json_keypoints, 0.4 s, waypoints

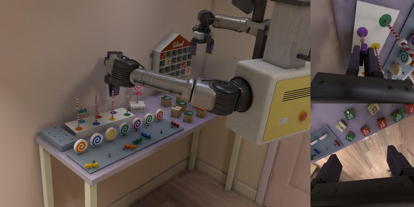R 544 -59 348, 0 0 -100, 0 -100 0, 94. L 631 389 148, 0 0 -100, -98 -19 0, 14. Base. Camera -728 986 764, 78 -48 -41, -50 -86 7
{"right": {"points": [544.3, -58.6, 468.1, 544.3, -1.6, 348.1, 544.3, -115.6, 348.1]}, "left": {"points": [630.9, 388.2, 268.3, 614.5, 385.5, 148.3, 647.8, 391.8, 148.4]}, "base": [0.0, 0.0, 0.000]}

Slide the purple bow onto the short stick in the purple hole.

{"right": {"points": [544.3, -58.7, 468.1, 544.3, -1.7, 348.1, 544.3, -115.7, 348.1]}, "left": {"points": [630.5, 387.3, 248.2, 616.2, 385.0, 128.1, 645.7, 390.6, 128.3]}, "base": [0.2, 0.1, 0.000]}
